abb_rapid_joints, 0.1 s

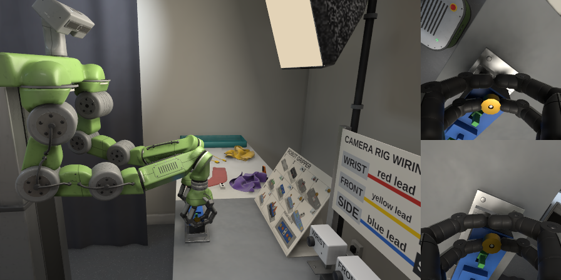R joints -16 -18 86 35 46 -129 -142, 490 -83 54, 0 0 -100, -92 -40 0, 0, tips 19 -11 126, 18 5 124, -18 17 130, -18 -17 129. L joints -15 -22 84 43 49 -133 -81, 476 94 53, 0 0 -100, 82 57 0, 1, tips 18 11 127, 18 -5 125, -18 -17 130, -18 17 130. Torso joints 697. Base. Camera 406 -982 604, 13 96 -25, 99 -13 2
T_ROB_R: MoveAbsJ [-15.8,-17.9,85.7,35.0,46.1,-128.9,-141.5], vmax, fine, tool0;
T_ROB_R: g_MoveTo 0.3;
T_ROB_R: Set_thumb [18.7,-11.4,126.4];
T_ROB_R: Set_index [18.4,4.8,123.7];
T_ROB_R: Set_middle [-18.4,17.5,129.9];
T_ROB_R: Set_ring [-18.4,-16.5,129.4];
T_ROB_L: MoveAbsJ [-14.7,-21.6,83.8,43.1,49.1,-133.1,-81.3], vmax, fine, tool0;
T_ROB_L: g_MoveTo 0.8;
T_ROB_L: Set_thumb [18.4,11.4,127.0];
T_ROB_L: Set_index [18.4,-5.3,124.8];
T_ROB_L: Set_middle [-18.4,-16.7,129.7];
T_ROB_L: Set_ring [-18.4,17.5,129.6];
Set_torso [697.5];
Set_base [0.0,0.0,0.0];

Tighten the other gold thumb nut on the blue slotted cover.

T_ROB_R: MoveAbsJ [-15.9,-21.1,89.1,34.3,45.4,-127.7,-115.8], vmax, fine, tool0;
T_ROB_R: g_MoveTo 16.4;
T_ROB_R: Set_thumb [18.7,-16.4,130.2];
T_ROB_R: Set_index [18.4,16.1,130.5];
T_ROB_R: Set_middle [-18.4,15.4,130.8];
T_ROB_R: Set_ring [-18.4,-15.5,130.4];
T_ROB_L: MoveAbsJ [-14.1,-18.6,80.8,43.9,50.3,-134.8,-107.1], vmax, fine, tool0;
T_ROB_L: g_MoveTo 15.5;
T_ROB_L: Set_thumb [18.4,15.9,130.4];
T_ROB_L: Set_index [18.4,-15.7,130.7];
T_ROB_L: Set_middle [-18.4,-15.5,130.7];
T_ROB_L: Set_ring [-18.4,15.4,130.6];
Set_torso [696.6];
Set_base [0.0,0.1,0.0];
